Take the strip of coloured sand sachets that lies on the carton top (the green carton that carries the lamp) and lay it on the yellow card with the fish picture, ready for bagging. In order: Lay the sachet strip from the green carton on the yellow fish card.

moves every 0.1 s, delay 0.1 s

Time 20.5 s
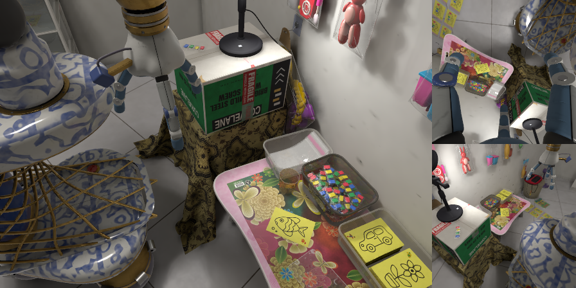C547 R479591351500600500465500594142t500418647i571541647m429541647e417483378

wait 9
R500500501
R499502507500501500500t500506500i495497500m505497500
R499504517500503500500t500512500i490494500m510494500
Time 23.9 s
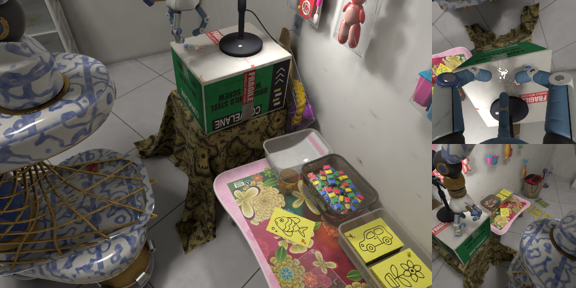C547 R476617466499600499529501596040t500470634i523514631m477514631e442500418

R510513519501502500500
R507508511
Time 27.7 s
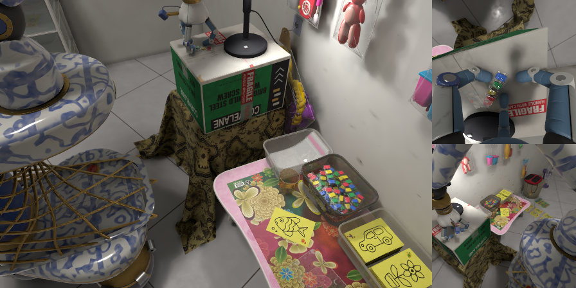C547 R481634480500600500533500594043t500470632i526515632m475515632e449514431

R500496500
R501492499500499500500m499501501
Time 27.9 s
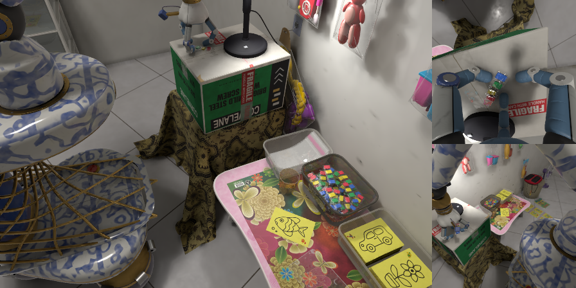C547 R481633480500600500533500594043t500470632i526515632m474515632e449514431

R503487498500498500500
R506486496500497500500
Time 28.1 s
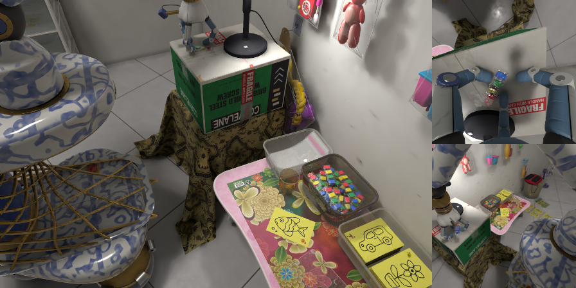C547 R482631480500600500532500595044t500470632i526515633m474515633e449513430

R509490494m500500499
R511496493500498500500
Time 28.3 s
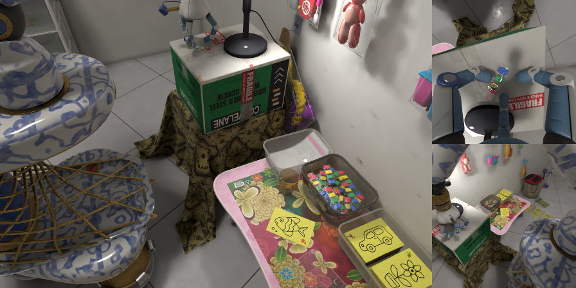C547 R483629479500600500530500595045t500470632i526515633m474515633e449512428

R509501494500498500500
R504504497i500499500
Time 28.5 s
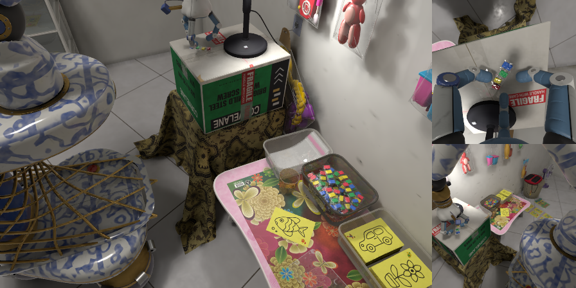C547 R485628478500600500529500596044t500470633i526515633m474515632e449512428

R501503499
hold
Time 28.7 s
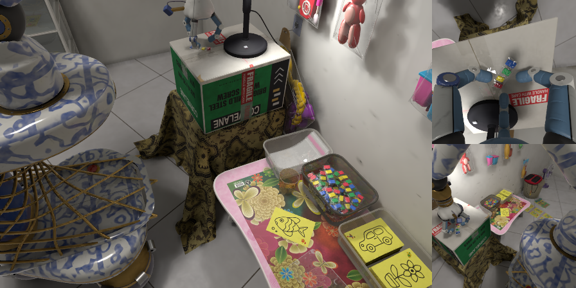C547 R486629477500600500528500596044t500470633i526515633m474515632e450512427

hold
R500500500
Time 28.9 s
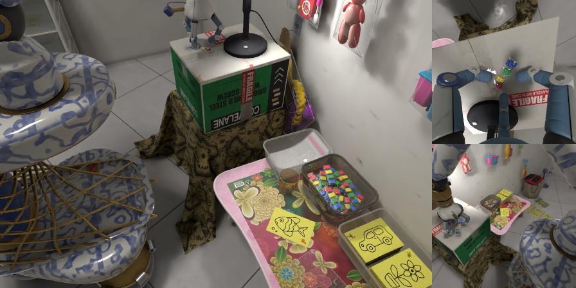C547 R486629477500600500528500596044t500470633i526515633m474515632e450513427

hold
R500502502
R501504503500500501500
R501505503
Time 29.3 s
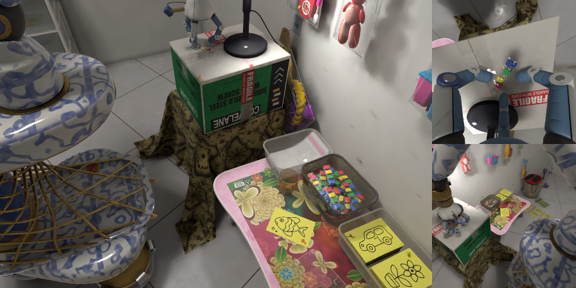C547 R486629478500600500528500596044t500470633i526515633m474515632e450513428

R501504503
R500504503
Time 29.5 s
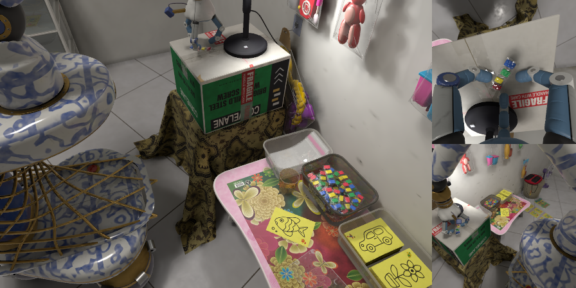C547 R486631478500600500528500596044t500470633i526515633m474515632e451515429

R500505501
R500504500
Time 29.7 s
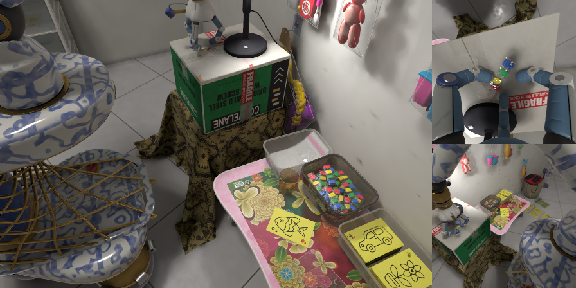C547 R486632479500600500528500596044t500470633i526515633m474515632e452515429

R500503500
R500503500
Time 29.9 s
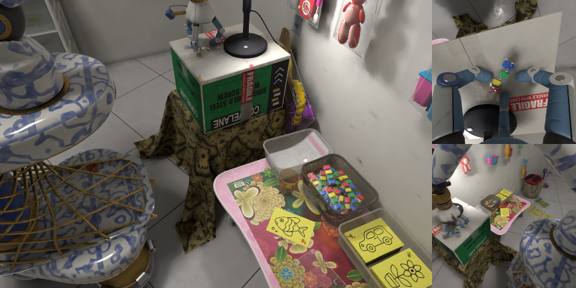C547 R486632479500600500528500596044t500470633i526515633m474515632e452516429

R500504500
R500503500
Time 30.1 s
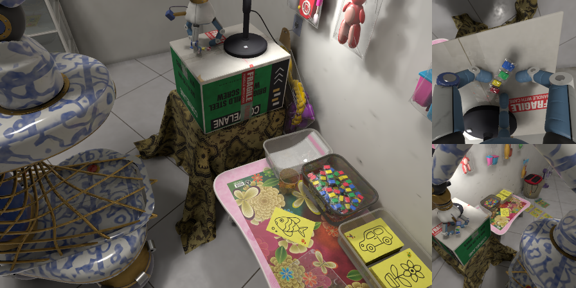C547 R486633479500600500528500596044t500470633i526515633m474515632e452516429

R500499500
Rm500500501
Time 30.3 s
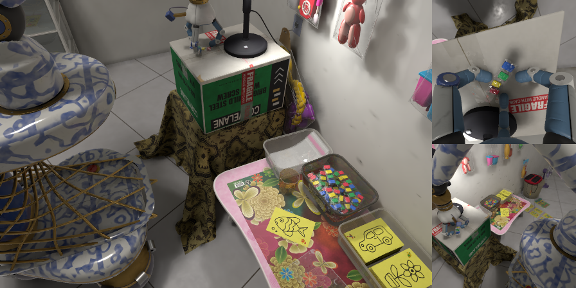C547 R486633479500600500528500596043t500470632i525514632m474515632e452516429

Ri501501500
R500500500
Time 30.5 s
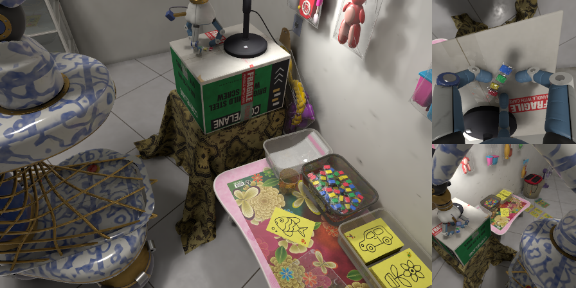C547 R486633479500600500528500596044t500470632i526515633m474515633e452516429

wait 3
Rt500503500i498499500m502499500
Rt500506500i496498500m504498500
Ri496498500
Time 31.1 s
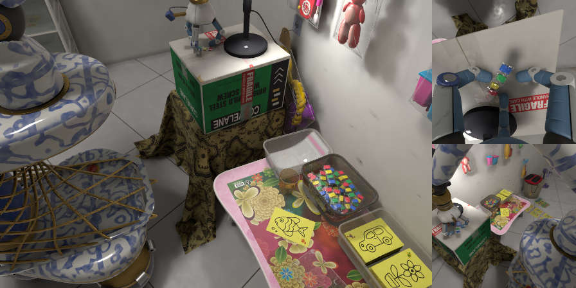C547 R486633479500600500528500596042t500472632i526515633m475514633e452516429

Rt500504500i496498500m504498500
Rt500503500i496497500m504498500
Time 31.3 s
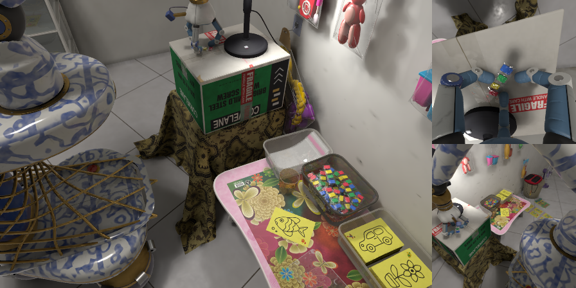C547 R486633479500600500528500596036t500475632i523513633m478513633e452516429

Ri496497500m504497500
Rt500503500i496497500m504497500
